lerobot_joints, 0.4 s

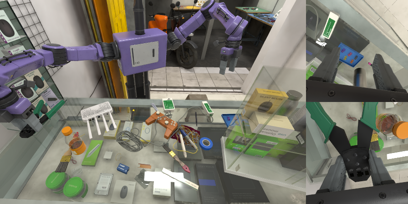R joints 126 61 59 49 -32 -128 57, 516 -602 1202, 0 1 -100, 45 90 1, 42. L joints 158 42 27 95 -25 -88 53, 530 321 1225, 18 1 -98, -4 100 0, 60. Torso joints 835. Base. Camera 989 -319 1608, -68 30 -67, 40 91 -1
{"right_j1.pos": 126.1, "right_j2.pos": 61.0, "right_j3.pos": 59.3, "right_j4.pos": 48.6, "right_j5.pos": -32.1, "right_j6.pos": -128.4, "right_j7.pos": 56.8, "right_grip.pos": 45, "left_j1.pos": 158.4, "left_j2.pos": 42.4, "left_j3.pos": 26.6, "left_j4.pos": 95.3, "left_j5.pos": -25.4, "left_j6.pos": -88.4, "left_j7.pos": 52.5, "left_grip.pos": 64, "t1.pos": 835.0, "forward.pos": 0.0, "left.pos": 0.0, "turn_left.pos": 0.0}

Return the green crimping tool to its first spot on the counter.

{"right_j1.pos": 115.9, "right_j2.pos": 61.1, "right_j3.pos": 63.8, "right_j4.pos": 35.8, "right_j5.pos": -38.3, "right_j6.pos": -122.1, "right_j7.pos": 43.7, "right_grip.pos": 34, "left_j1.pos": 158.4, "left_j2.pos": 42.5, "left_j3.pos": 26.5, "left_j4.pos": 95.4, "left_j5.pos": -25.5, "left_j6.pos": -88.4, "left_j7.pos": 52.5, "left_grip.pos": 64, "t1.pos": 835.3, "forward.pos": 0.0, "left.pos": 0.0, "turn_left.pos": 0.0}
